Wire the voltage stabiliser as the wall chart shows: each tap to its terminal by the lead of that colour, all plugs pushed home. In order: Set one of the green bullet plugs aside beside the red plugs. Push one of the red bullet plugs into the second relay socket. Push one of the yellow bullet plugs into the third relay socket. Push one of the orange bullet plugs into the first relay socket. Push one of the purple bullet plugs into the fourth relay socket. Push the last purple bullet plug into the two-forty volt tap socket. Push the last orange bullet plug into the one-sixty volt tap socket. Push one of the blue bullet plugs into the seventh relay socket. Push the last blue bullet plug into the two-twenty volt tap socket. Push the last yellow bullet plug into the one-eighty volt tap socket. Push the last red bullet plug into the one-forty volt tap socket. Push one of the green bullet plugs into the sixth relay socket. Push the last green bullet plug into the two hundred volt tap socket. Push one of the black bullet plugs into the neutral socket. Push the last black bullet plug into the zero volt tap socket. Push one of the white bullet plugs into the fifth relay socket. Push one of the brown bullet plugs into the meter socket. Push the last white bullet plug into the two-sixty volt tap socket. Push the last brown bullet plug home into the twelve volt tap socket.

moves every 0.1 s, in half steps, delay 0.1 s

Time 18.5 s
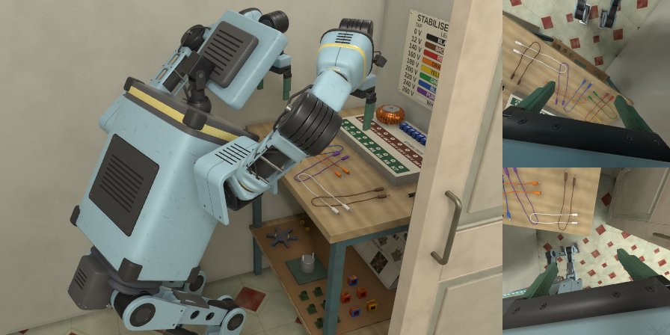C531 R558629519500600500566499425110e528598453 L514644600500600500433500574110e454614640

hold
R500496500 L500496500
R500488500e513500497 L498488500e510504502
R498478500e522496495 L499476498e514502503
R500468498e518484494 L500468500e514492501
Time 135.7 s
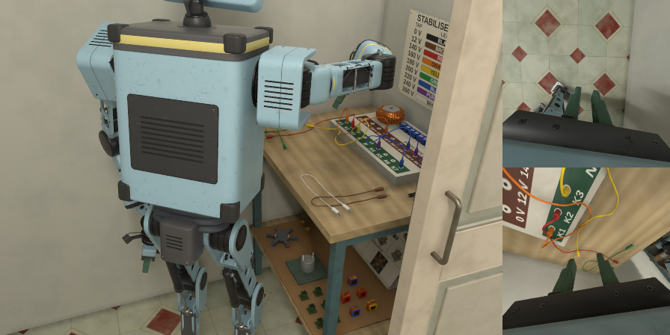C531 R574679662460589521452500412038e588617576 L396803571475596492484504599020e385681597

R433556578529534534500
R441568570528530528500
R453572556523526522500
R468570537517518515500
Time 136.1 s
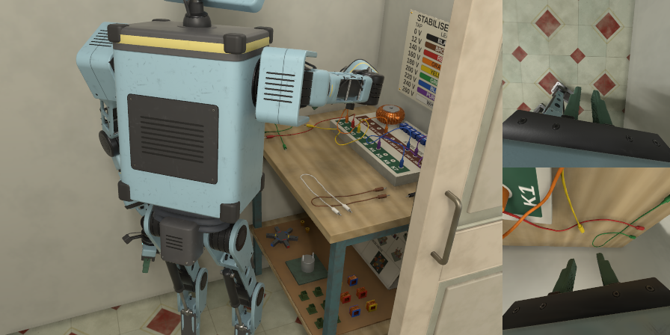C531 R559689680447570548432499427038e581632579 L396804571475596492484504599020e385681597

R484558521511510507500
R494540507
R500522500
hold
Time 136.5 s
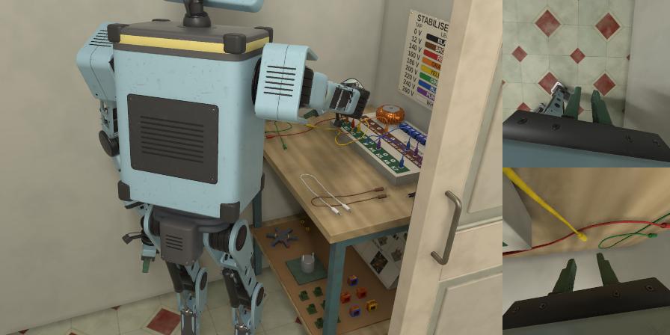C531 R555701685447561558426499433038e572642581 L396804571475596492484504599020e385681597

R500504500
hold
hold
R500514498500504500484
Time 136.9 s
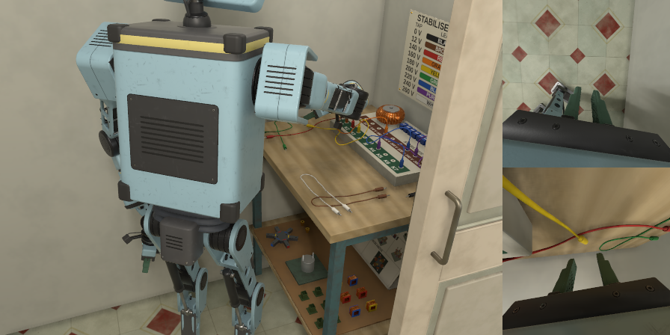C531 R555702685447562558426500433038e572642582 L396804571475596492484504599020e385681597

R500526498500506500500
R500536498500506500500
R499536498
R499532498500502500500
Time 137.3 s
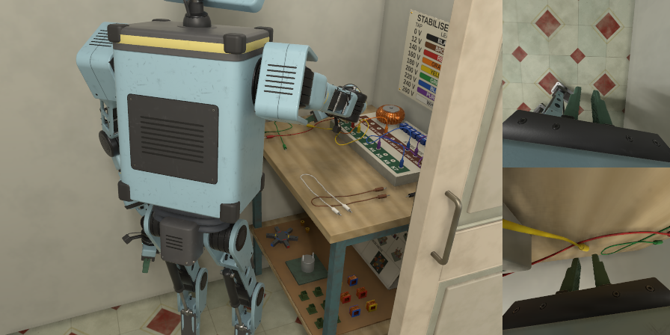C531 R555707685449561560424500436022e570645581 L396804571475596492484504599020e385681597

R500520500
hold
hold
hold
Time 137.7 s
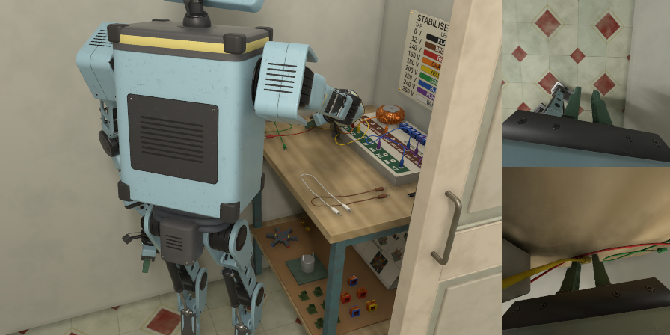C531 R555711685449561561423500436022e567647582 L396804571475596492484504599020e385681597

R500504500500500500478
hold
hold
hold
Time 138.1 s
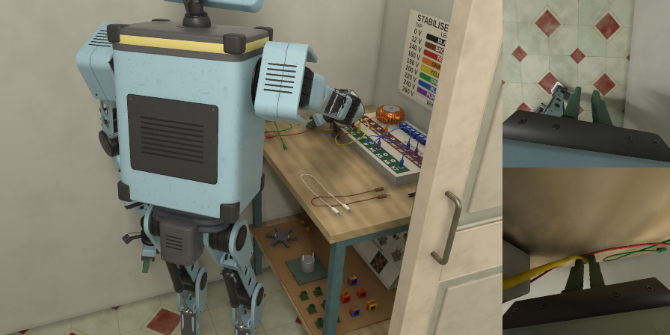C531 R555711684449561561423500436011e567647582 L396804571475596492484504599020e385681596

hold
hold
R502494500
R502480500499500498500
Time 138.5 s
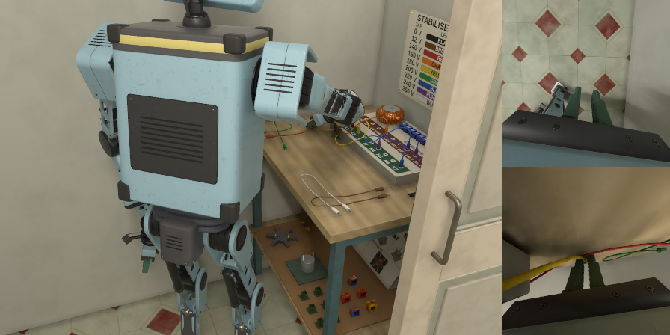C531 R555711684449561561423500436010e567647582 L396804571475596492484504599020e385681596

R504456501
R507438496497498497500
R517426482490492491500
R527416468483486485500
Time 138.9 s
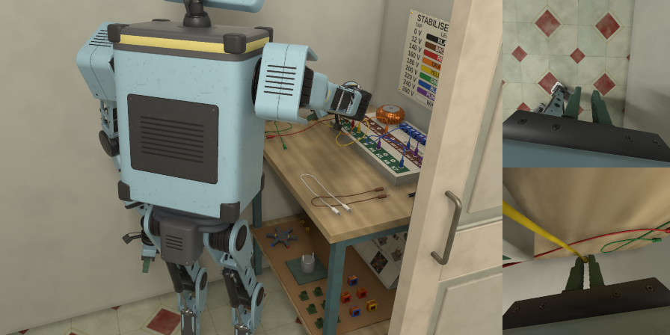C531 R556701684450564559424500435010e574643580 L396804571475596492484504599020e385681597

R541412453478480480500
R552414443472476472500e541406492
R566430434468472465500
R580450429463466458500
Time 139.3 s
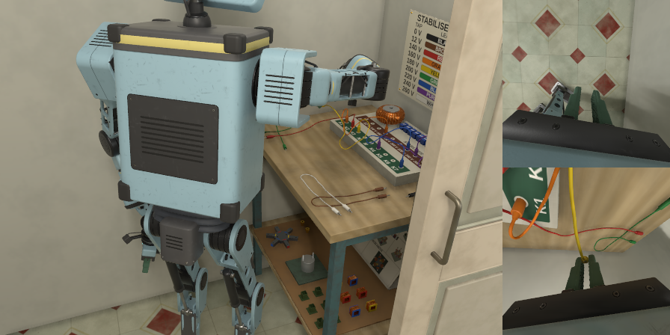C531 R565683673456580540434501425010e585626576 L396803571475596492484504599020e385681597

R598478424462462447500
R610492423464458439500
R619498421467456434500
R620498423470456433500
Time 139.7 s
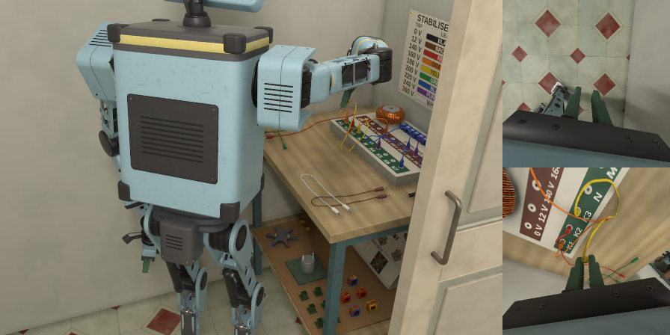C531 R586679657486599508459501409010e587612577 L396804571475596492484504599020e385681596

R623496430476456430500
R625496437483456428500e525466467
R618502447488460431500
R605510460495464439500
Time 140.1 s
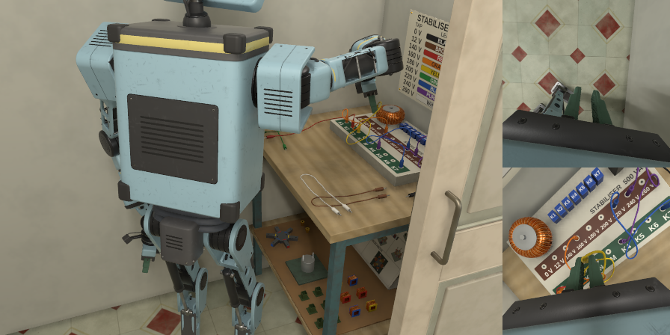C531 R612679642537593497490501401010e591605572 L396804571475596492484504599020e385681597

R576528476499474456500
R547542487501484473500
R520556495499492487500
R506558500499496496500
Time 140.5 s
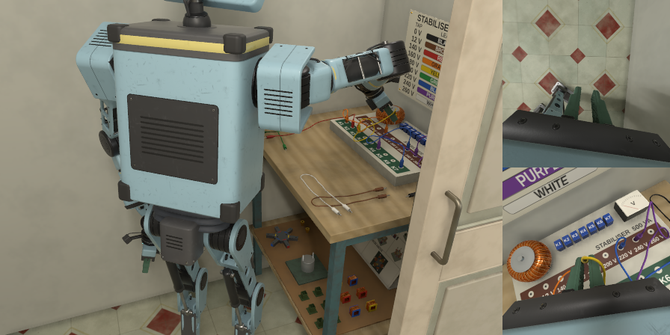C531 R627686638561579504507500400010e595606567 L396804571475596492484504599020e385681596

R500546500
R498530500
R498514500
hold
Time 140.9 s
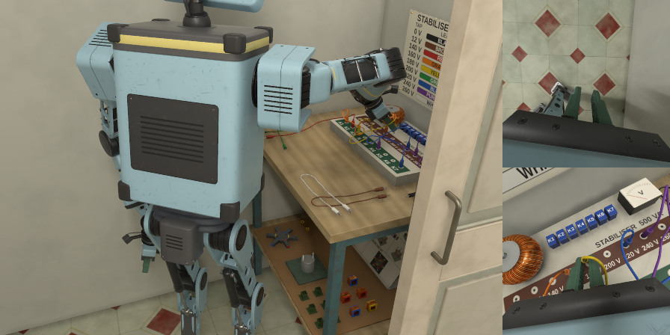C531 R627695638562579504507500400010e593612570 L396804571475596492484504599020e385681596

R500500500
hold
R500500500500500502500
R500502500499500514500
R500506498498500526500
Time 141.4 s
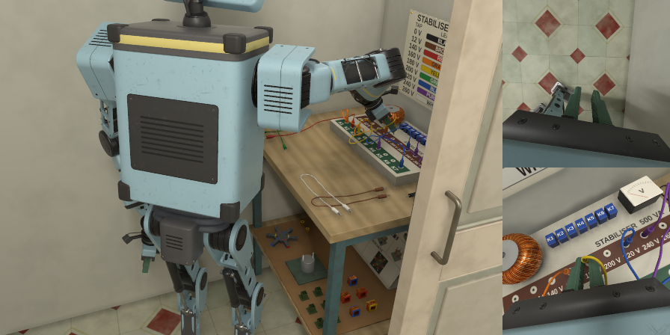C531 R627695638560580504508500400010e593612570 L396804571475596492484504599020e385681596

R500508498499500520500
R500510500
R500510500
R500512500500500500500
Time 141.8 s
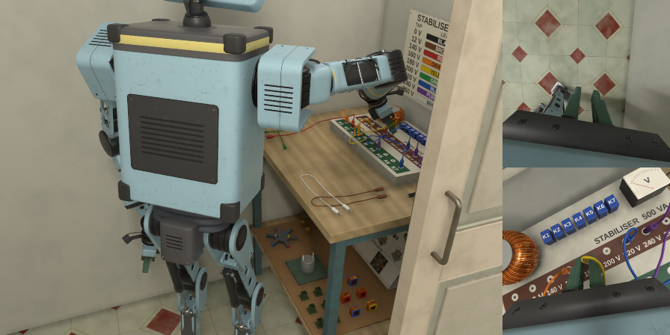C531 R627697638551586504508500400010e594613568 L396804571475596492484504599020e385681596

R500514500
R500514500
R500512500
R500510500
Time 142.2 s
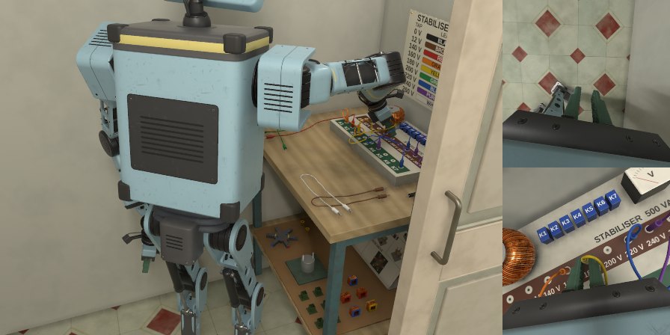C531 R627699638551586504507500400010e593614569 L396804571475596492484504599020e385681596

hold
hold
hold
R498514500500500498500
R498522501501500496500
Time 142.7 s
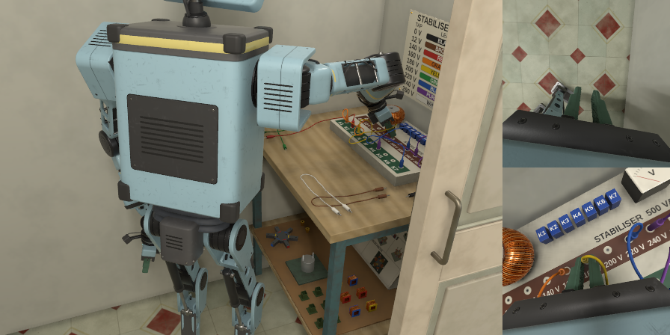C531 R627700638551586504507500400010e593615569 L396804571475596492484504599020e385681596

R500526502
R500526500
R500526500
hold
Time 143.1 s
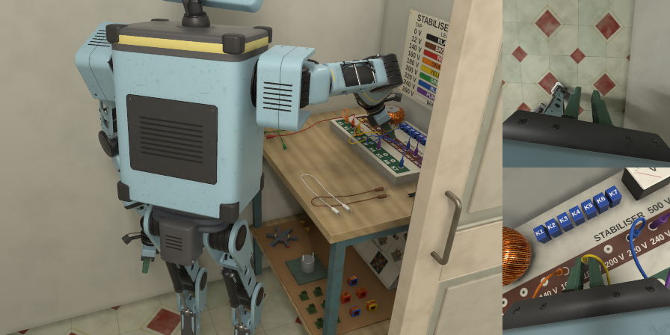C531 R627702638553584504507500400010e592617570 L396804571475596492484504599020e385681596

R500512500
R500506500
hold
hold
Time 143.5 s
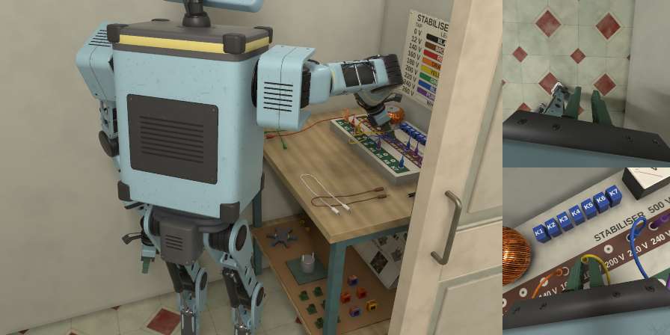C531 R627702638553585504507500400010e592617570 L396804571475596492484504599020e385681596

hold
hold
R500506502500500502520
hold
hold
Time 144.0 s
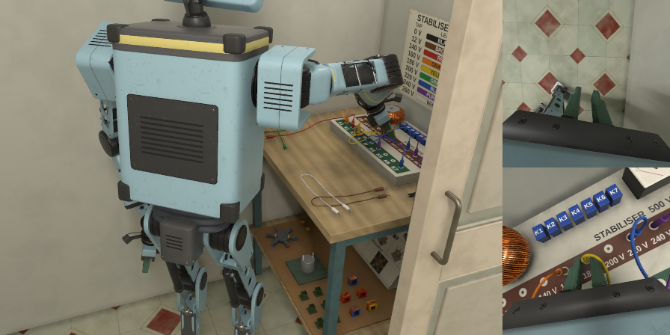C531 R627703637552585503507500400023e592617570 L396804571475596492484504599020e385681596

hold
R500500502
R495490503
R489474501
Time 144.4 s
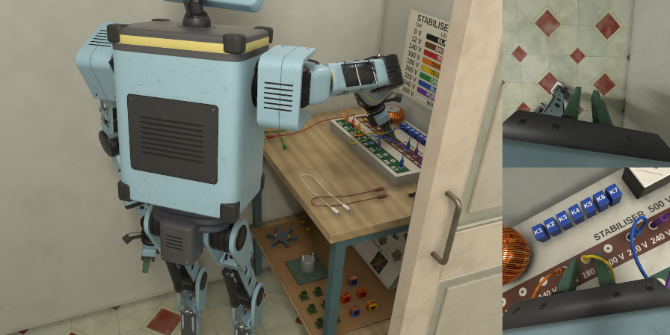C531 R626703638552585504507500400030e592617570 L396804571475596492484504599020e385681596

R482456498
R476446496
R471440499500500502500
R456442503499502510504e505460495
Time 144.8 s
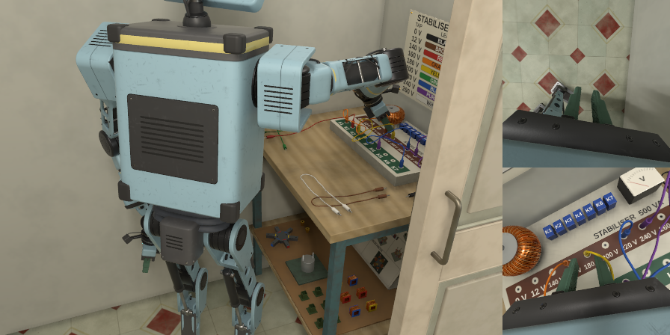C531 R622693637552585504507500400030e594611568 L396803571475596492484504599020e385681597

R434448508499504520500
R413460517497506530507
R393472523497508543500
R380488527497508551500
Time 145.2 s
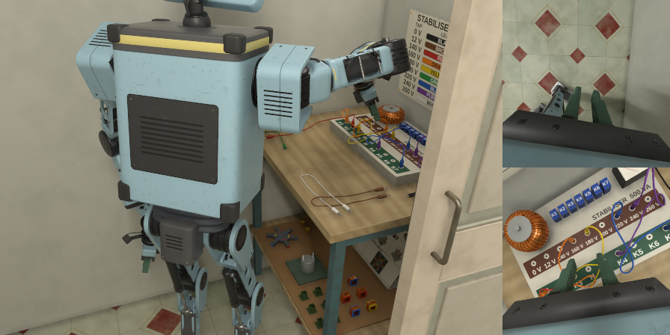C531 R607682640537593502504500400038e595604567 L396804571475596492484504599020e385681596

R374506526499508553500
R371524527499508553500
R373530530501508552500
R373534530501508552500
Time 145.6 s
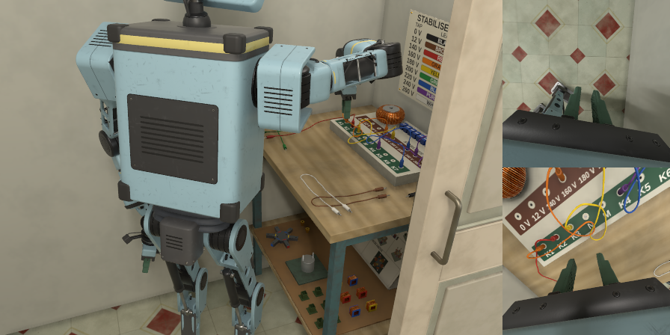C531 R580684646499600500498500400038e592607572 L396804571475596492484504599020e385681597

R373534530503508554500e477544525
R373532530505508555500
R373528530505508553500
R373528530505508553500
